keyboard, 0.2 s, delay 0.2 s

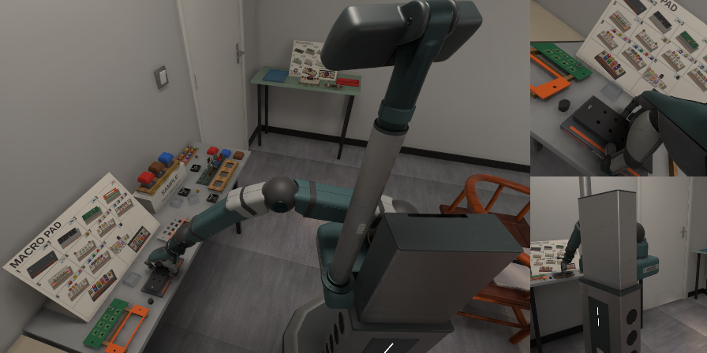R -367 922 524, -4 99 -16, -96 1 27, 34, tips 16 14 110, 15 80 111, 6 44 65. Base. Camera 1691, 0 65 76, 100 -1 0

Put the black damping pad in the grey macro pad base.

> r1 z3 thumb 1 -3 4 index 0 5 5
